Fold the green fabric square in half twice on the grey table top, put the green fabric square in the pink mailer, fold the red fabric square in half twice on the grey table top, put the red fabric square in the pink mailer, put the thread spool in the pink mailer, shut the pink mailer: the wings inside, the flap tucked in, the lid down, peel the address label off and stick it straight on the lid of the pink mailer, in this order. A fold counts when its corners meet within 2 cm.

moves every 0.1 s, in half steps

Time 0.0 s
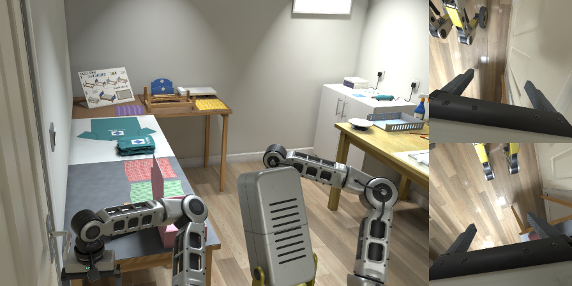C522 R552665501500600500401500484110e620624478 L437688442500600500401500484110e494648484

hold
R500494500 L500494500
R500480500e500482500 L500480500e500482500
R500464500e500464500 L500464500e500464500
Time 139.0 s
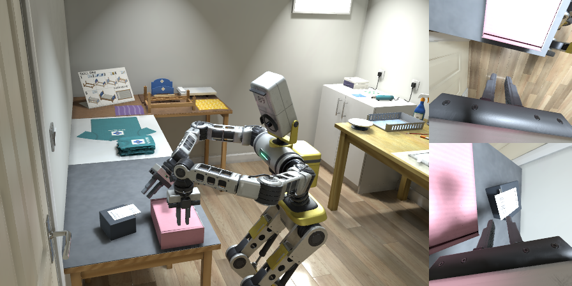C522 R440709611438564455448424462026e492668705 L485699547500600500596500529019e555654531

hold
hold
R498504497
R493510492
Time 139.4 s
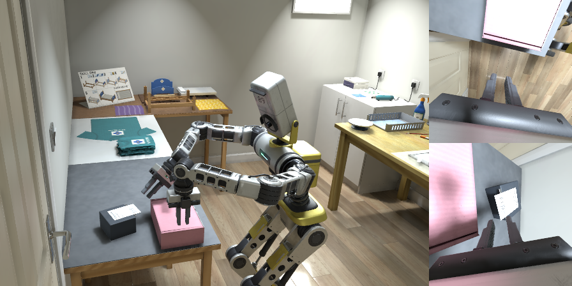C522 R440708611438564455448423462026e492668705 L485699547500600500596500529019e555654531

R488522484
R481532476
R475536470
R473532470
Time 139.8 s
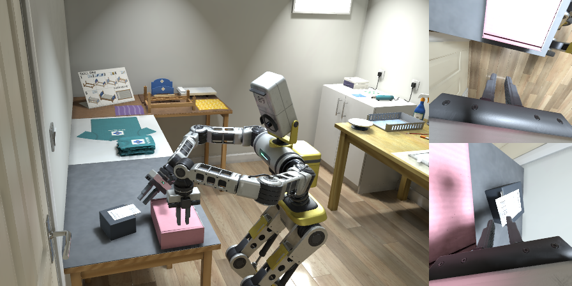C522 R436715606438565455448424462026e491672699 L485699547500600500596500529019e555654531

R473522474
R475512478
R481506483
R485502490500500500486
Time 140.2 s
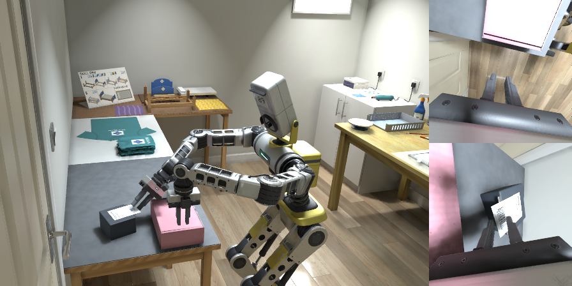C522 R430718601438565455448424462026e492674692 L485699547500600500596500529019e555654531

R491498496
R492490495498500501484
R490490494
R496502498
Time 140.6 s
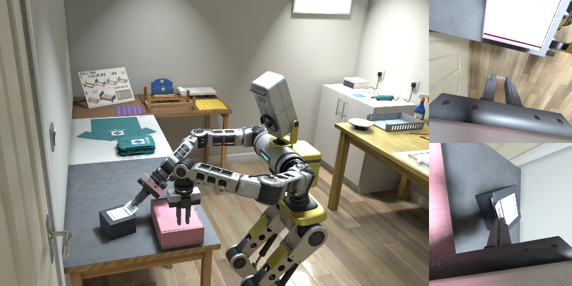C522 R429715600437563454449422463000e492673691 L485699547499600500596501529019e555653531

hold
hold
R501512502
R500510500
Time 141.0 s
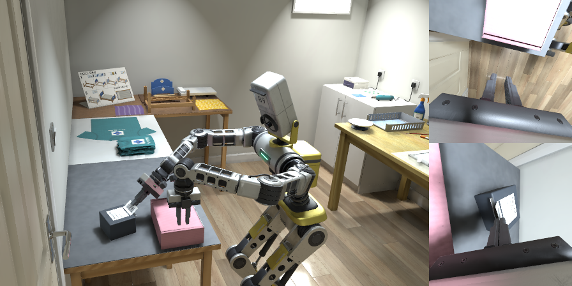C522 R429715600437563454449422463000e492673690 L485699547499600500596500529019e555654531

R496506498
R492498495
R488488491
R484478489
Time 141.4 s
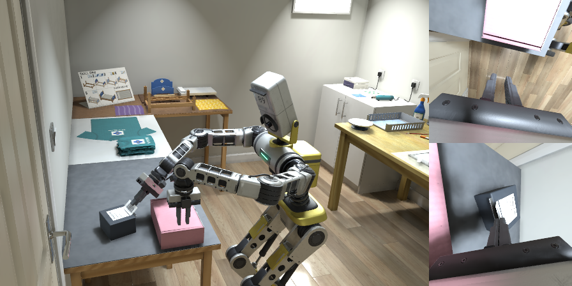C522 R428714599439565455447424462000e492672689 L485699547499600500596500529019e555654531

R481470488
R488470491
R489466493499500503500
R490468492
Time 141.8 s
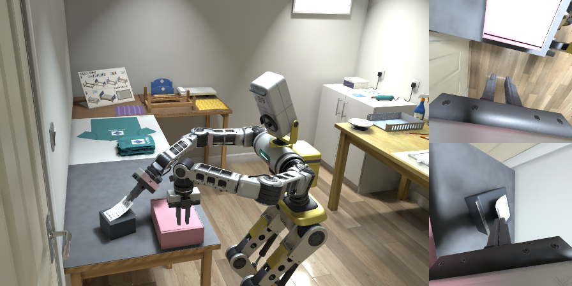C522 R425707597438564455448423463000e492670685 L485699547500600500596500529019e555654531

R488466491
R489464493497502502500
R491462493498500504500
R499456498497500507500
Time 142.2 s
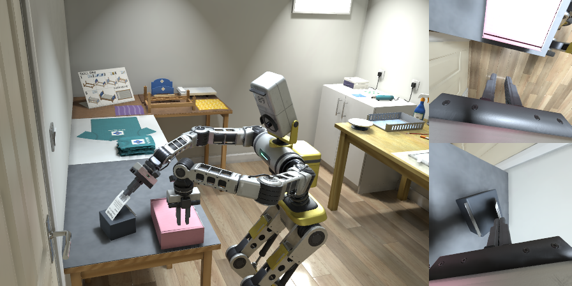C522 R422699595437563454449422464000e493666683 L485699547500600500596500529019e555654531

R504450502493500509500
R505460504495500508500
R502474503496500505500
R501488502
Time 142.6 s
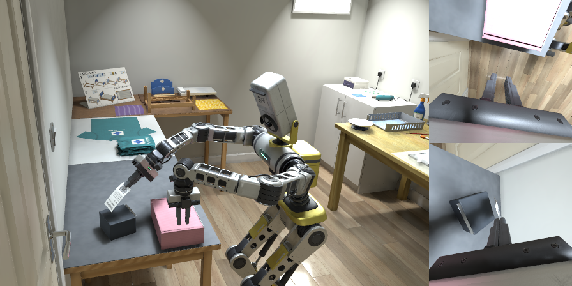C522 R423691596434558452453418466000e493663686 L485699547500600500596500529019e555654531

hold
hold
hold
R513502502500502500500
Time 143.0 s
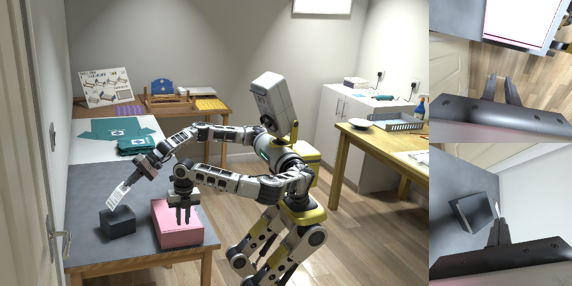C522 R423690596434557452453418467000e493663686 L485699547500600500596500529019e555654531

R530502503500506500500
R555502507500510500500
R578504510500514500500
R599506511500518500500
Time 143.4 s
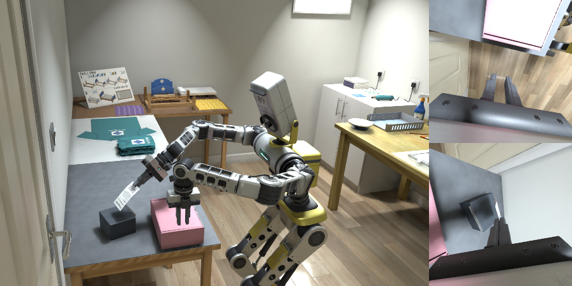C522 R432691597431557455452418469000e492662690 L485699547500600500596500529019e555654531

R612506513502520499500
R617506512502520499500
R617506512500522500500e506480478
R607508511500520500500
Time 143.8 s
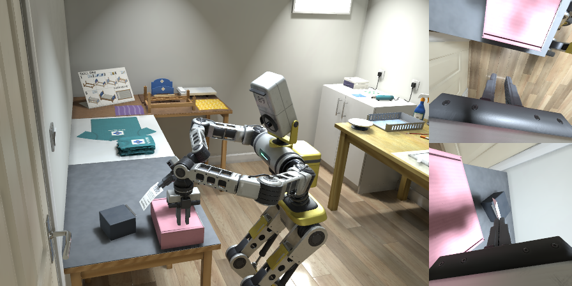C522 R459692600425557467448418478000e493658689 L485699547500600500596500529019e555654531

R592506510502516499500
R565504508502512499500
R540502504502508499500
R517502501
